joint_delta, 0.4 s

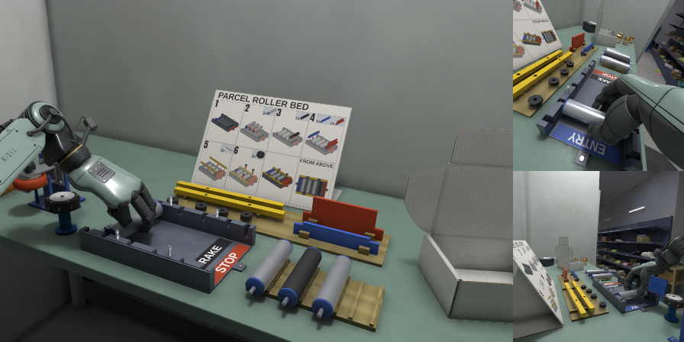R joints -26 6 99 -42 -98 109, 568 73 863, 36 4 -93, 10 -99 0, 34, tips 20 29 148, 31 82 150, 8 82 150, -14 52 68. Torso joints 703. Camera 15 -529 1283, 81 46 -35, 51 -86 6

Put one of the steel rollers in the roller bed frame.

R528480589498466433509t500495500i500505500m500505500r500499507
